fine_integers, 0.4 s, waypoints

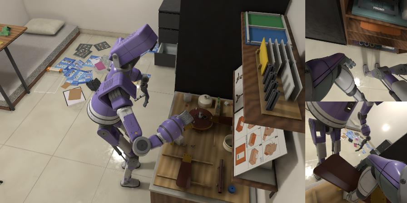R 360 -214 970, 2 -6 -100, -33 94 -6, 68, tips 15 4 125, 21 88 125, 4 87 125, -13 87 122. L 122 312 681, -59 -53 -61, -65 -13 75, 96, tips 15 12 123, 21 -106 124, 4 -106 125, -13 -107 122. Base. Camera 219 -1171 2181, 0 71 -71, 100 -2 -1
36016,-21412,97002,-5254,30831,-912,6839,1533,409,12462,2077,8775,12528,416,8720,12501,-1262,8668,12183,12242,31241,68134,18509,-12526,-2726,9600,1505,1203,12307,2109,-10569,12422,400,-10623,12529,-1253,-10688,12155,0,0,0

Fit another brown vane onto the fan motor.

42160,-10000,101119,2542,31199,-835,5319,1498,2241,12439,2065,7721,12501,431,8288,12437,-1245,8441,12179,12270,31258,68127,18509,-12525,-2719,9600,1505,1200,12308,2109,-10567,12423,400,-10621,12529,-1253,-10689,12155,1,8,0
